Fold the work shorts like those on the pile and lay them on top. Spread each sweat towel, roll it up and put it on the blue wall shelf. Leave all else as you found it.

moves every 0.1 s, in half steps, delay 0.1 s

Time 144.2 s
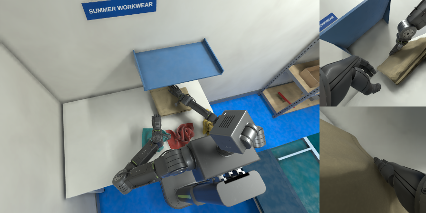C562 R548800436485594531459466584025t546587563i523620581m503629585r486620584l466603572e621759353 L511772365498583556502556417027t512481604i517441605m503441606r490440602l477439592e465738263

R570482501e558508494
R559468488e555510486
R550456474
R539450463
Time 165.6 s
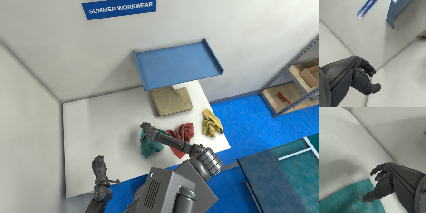C562 R487793352498600503459496591058t510504606i522576604m501574605r489573603l476574592e569749301 L430754291481583552529556422027t512481604i517441605m503441606r490440602l477439592e420719179

R500498494496540498500t501498499m502502500
R498498494496540498500i498500500
R498498494496538498500t501500499i498499500
R500498496498536498500t501500500
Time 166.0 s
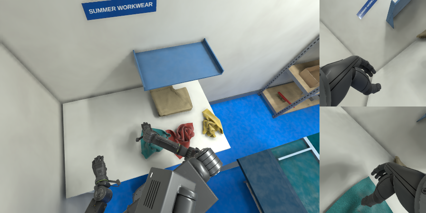C562 R486793351499600501480499598061t511502605i519576604m503576605r489576602l477574592e561751297 L430754291481583552529556422027t512481604i517441605m503441606r490440602l477439592e420719179

R500498496498530498500i499500501
R500504496498522500500t501501500i499500501
R502516498500514500500
R502528498i500499500
